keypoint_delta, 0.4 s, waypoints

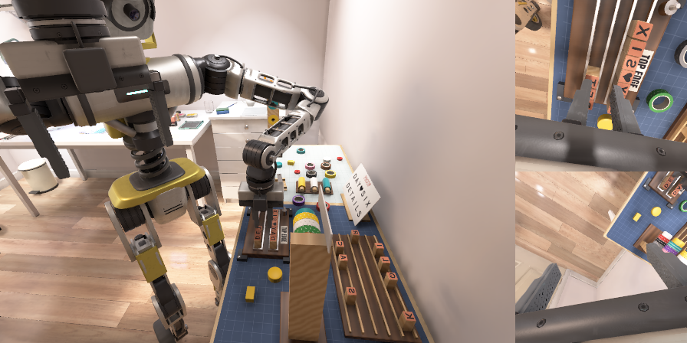R -181 116 267, 0 100 0, 78 0 63, 110. L -9 449 484, 0 100 0, 99 0 -11, 25. Base. Camera 526, -3 51 86, 100 5 0

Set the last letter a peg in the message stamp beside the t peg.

R500500500 L620494440505499499494499500 B500500500
